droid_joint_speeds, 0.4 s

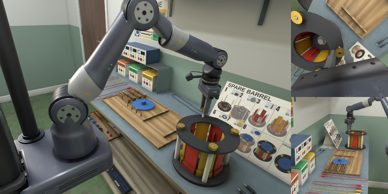R joints 20 44 67 0 69 -167, 562 -180 214, 0 0 -100, 55 83 0, 27. Torso joints 569. Base. Camera -73 -557 605, 56 70 -45, 79 -61 4

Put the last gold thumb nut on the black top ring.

[0.01, 0.02, 0.03, 0.00, -0.05, -0.01, 0.99, 0.000, 0.000, 0.000, 0.000]
